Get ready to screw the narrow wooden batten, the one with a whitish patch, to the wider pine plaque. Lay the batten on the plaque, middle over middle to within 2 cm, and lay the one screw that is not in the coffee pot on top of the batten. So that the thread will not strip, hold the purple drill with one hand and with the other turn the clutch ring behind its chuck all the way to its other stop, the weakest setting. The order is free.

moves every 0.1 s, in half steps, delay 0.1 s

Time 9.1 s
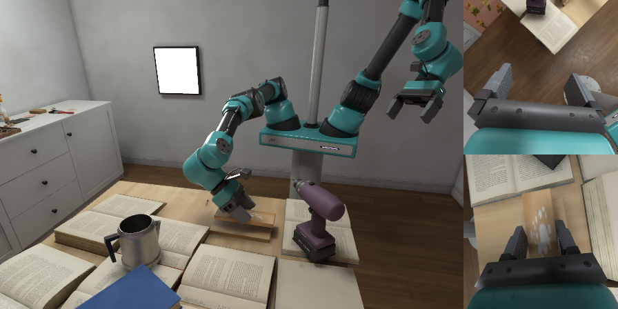C524 R510623417568571482474500403052 L625560445443574463461515591094

R498500501
R498502501
R499508498
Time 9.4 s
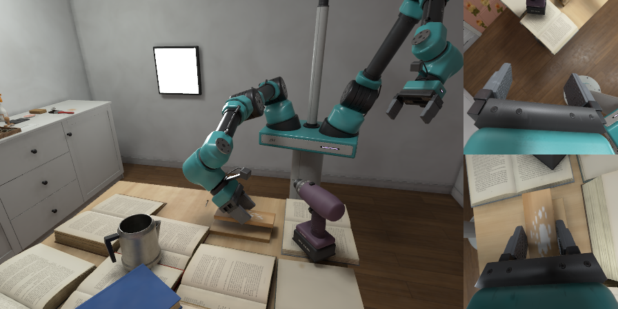C524 R510623417568571482474500403052 L625560445443574463461515591094

R499514498
R500520500
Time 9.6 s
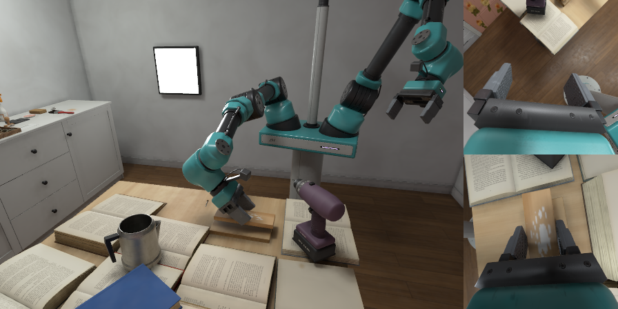C524 R510624417568571482474500403052 L625560445443574463461515591094

R500520500
R500514500
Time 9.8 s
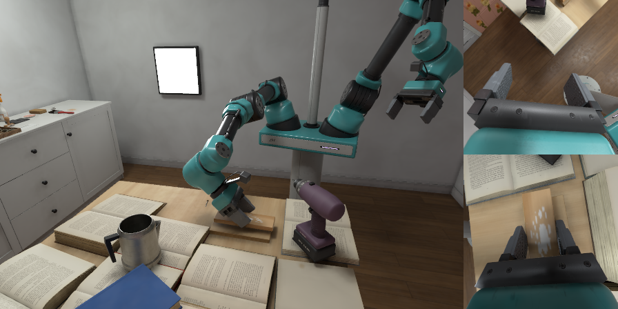C524 R510626417568571482474500403052 L625560445443574463461515591094

R499508498
hold
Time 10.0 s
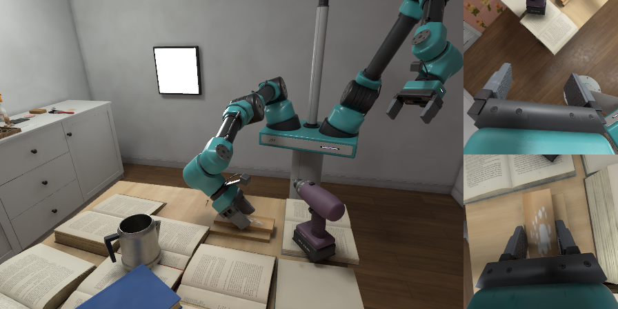C524 R509627417568571482474500403052 L625560445443574463461515591094

hold
hold
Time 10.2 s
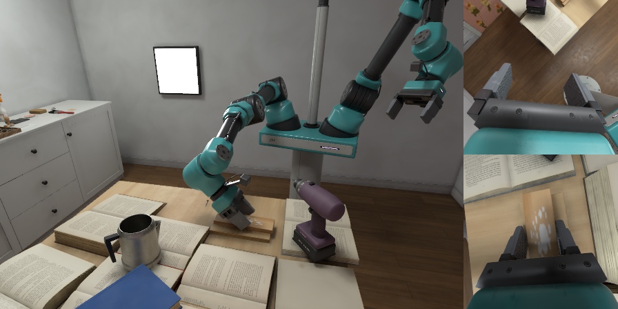C524 R509628416568571482474500403052 L625560445443574463461515591094

R501500502499500498512
hold
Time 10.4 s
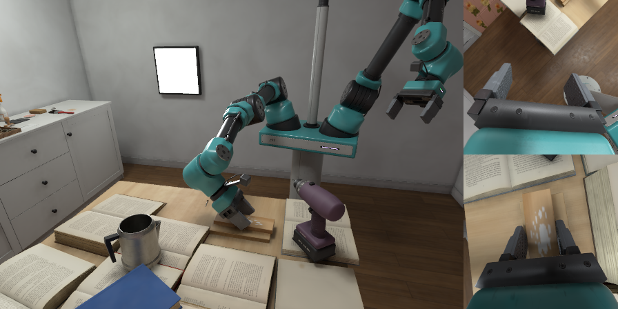C524 R509628416568571482474500403052 L625560445443574463461515591094

hold
hold
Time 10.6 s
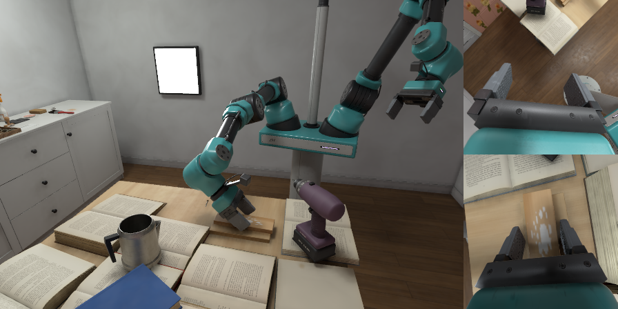C524 R510628417568571481474500403064 L625560445443574463461515591094

R500498500
hold
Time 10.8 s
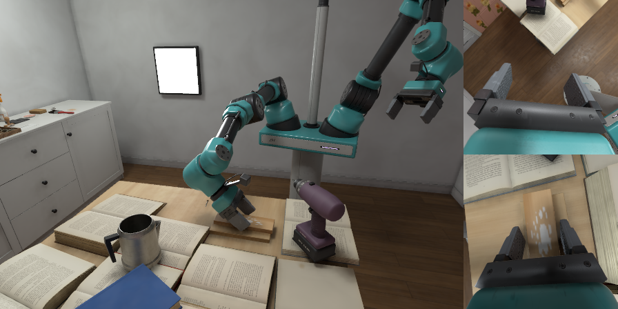C524 R510628417568571481474500403064 L625560445443574463461515591094

hold
hold
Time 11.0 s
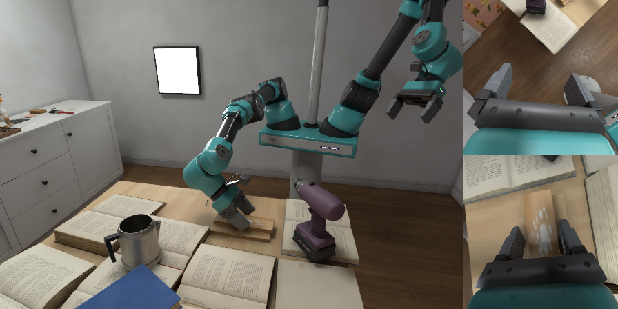C524 R510628417568571481474500403064 L625560445443574463461515591094

hold
hold
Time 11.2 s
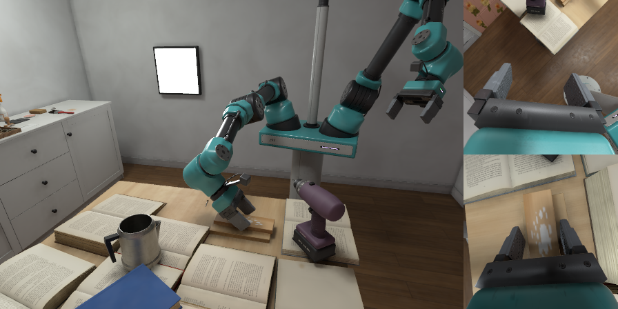C524 R510628417568571481474500403064 L625560445443574463461515591094

R497490500
R493476500500502500500
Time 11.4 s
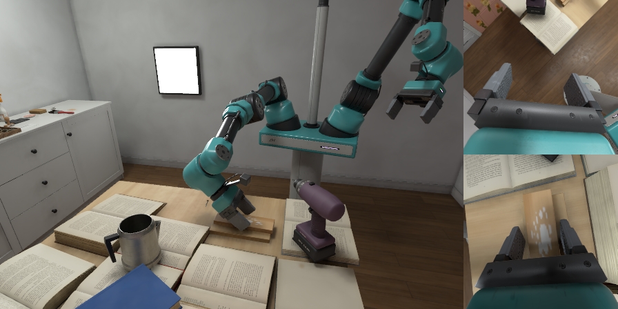C524 R510627417568571481474500403064 L625560445443574463461515591094

R486464501499506498500
R480460500496512495500
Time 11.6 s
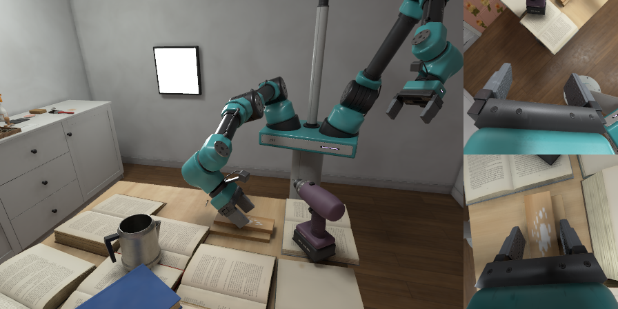C524 R508624417568570480473500404064 L625560445443574463461515591094

R474466495494524492500
R471478492490534490500
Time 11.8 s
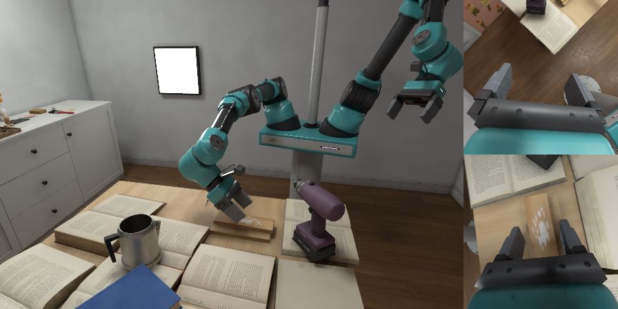C524 R506620416568568475467499406064 L625560445443574463461515591094

R465486496489542488500
R458490504492550489500
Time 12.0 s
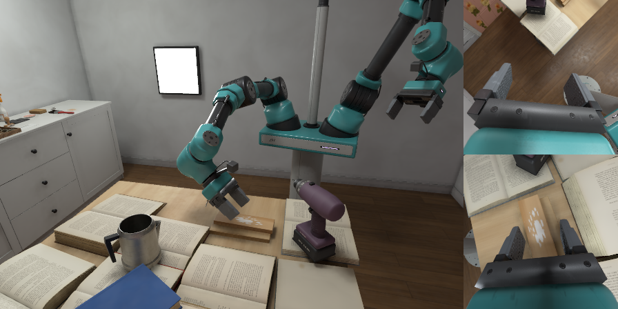C524 R503618415567564463454496411064 L625560445443574463461515591094

R453496518496552491500
R448500531500554493500
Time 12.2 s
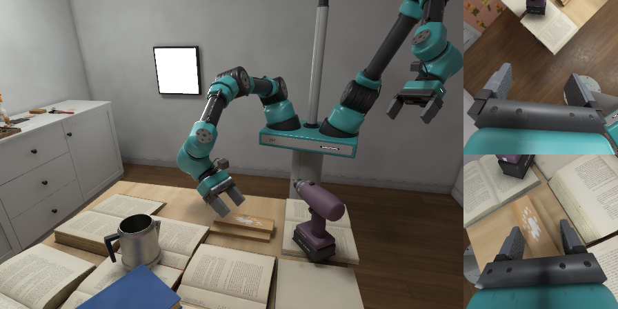C524 R498617416561561449437497422064 L625560445443574463461515591094

R445502546502556496500
R444504559506554498500
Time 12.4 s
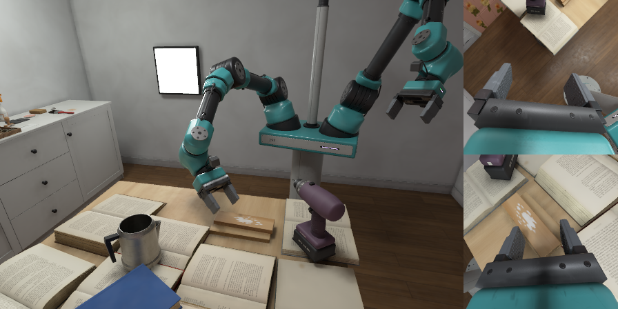C524 R492617420550559437423498437064 L625560445443574463461515591094

R445510574510554500500
R450514583512550503500
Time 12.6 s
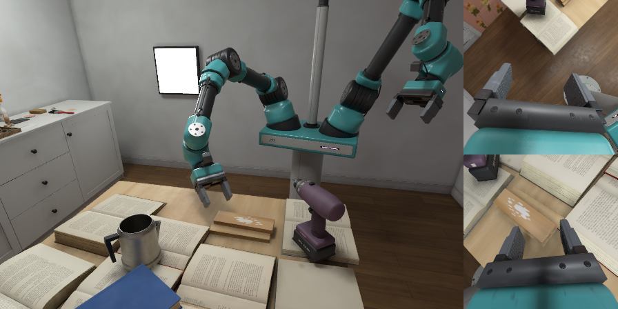C524 R486618428536561430411500454064 L625560445443574463461515591094

R457516585514544505500
R461518584515540504500
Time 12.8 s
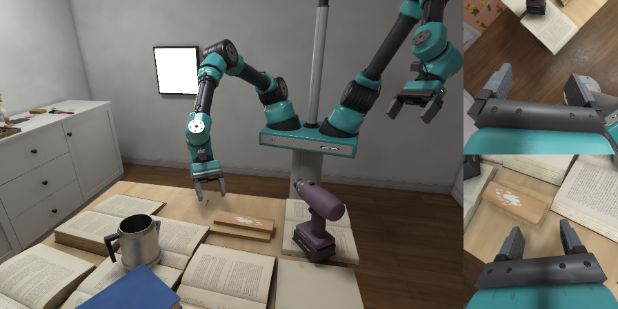C524 R480620439519566427403501475064 L625560445443574463461515591094

R474526562512530503500
R483532538507520502500
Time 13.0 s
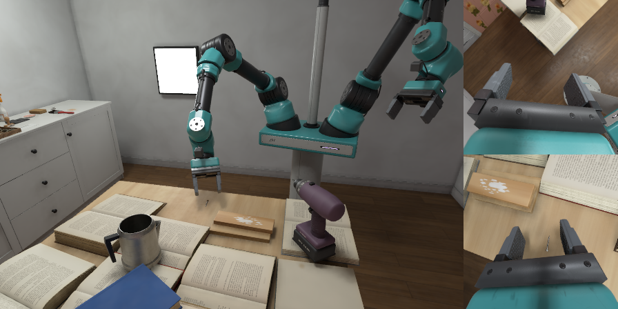C524 R477621446511569428401501485064 L625560445443574463461515591094

R494532512504508502500
R498524501503502500500
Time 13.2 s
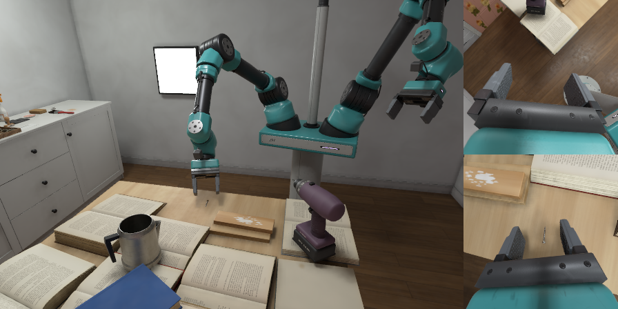C524 R475625449506570429400500491064 L625560445443574463461515591094

R502514496
hold
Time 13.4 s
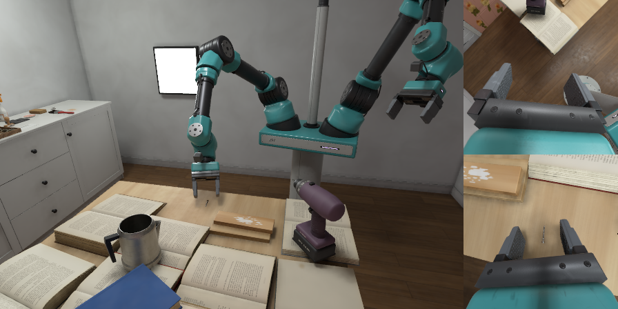C524 R476627448506571430400500492064 L625560445443574463461515591094

hold
hold
R500502500500500500470
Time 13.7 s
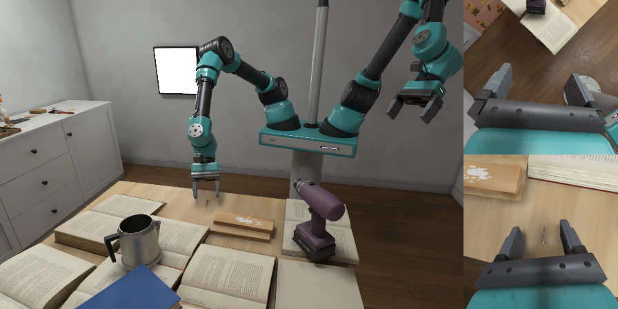C524 R476627448506571430400500491064 L625560445443574463461515591094

R500508497
R499514496
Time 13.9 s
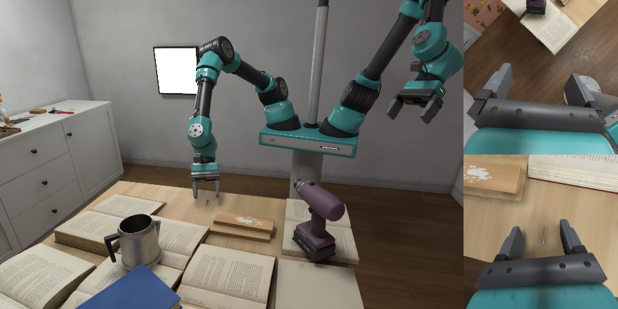C524 R476627448506571430400500491059 L625560445443574463461515591094

R499516496
R499516496
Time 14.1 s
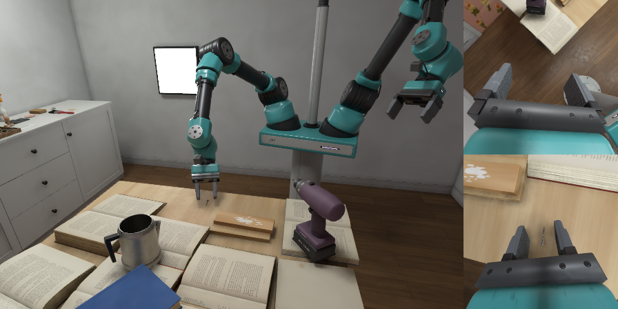C524 R476629448506571430400500491041 L625560445443574463461515591094

R502514496
R500510497
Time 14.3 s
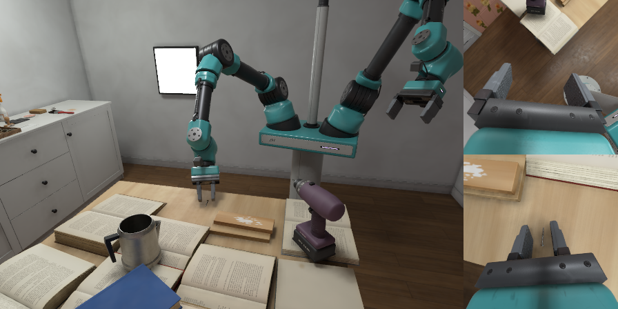C524 R476631447506571430400500492034 L625560445443574463461515591094

hold
R499502498
